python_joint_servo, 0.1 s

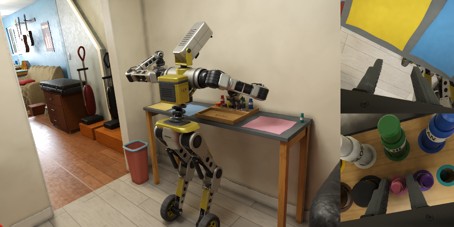R joints 61 40 -76 117 44 -88 74, 449 -129 50, 43 0 -91, -1 -100 0, 30. L joints 99 102 -71 116 -79 115 -150, 259 466 252, 0 0 -100, 25 -97 0, 50. Torso joints 381. Base. Camera -1152 -1114 598, 65 70 -29, 71 -70 -9
right.servo_j([1.063, 0.701, -1.332, 2.050, 0.764, -1.531, 1.285])
right.gripper.move(0.030)
left.servo_j([1.728, 1.786, -1.247, 2.025, -1.384, 2.012, -2.613])
left.gripper.move(0.050)
torso.move(0.381)
base.move(0.000, 0.000, 0.000)

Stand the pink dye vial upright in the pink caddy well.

right.gripper.move(0.036)
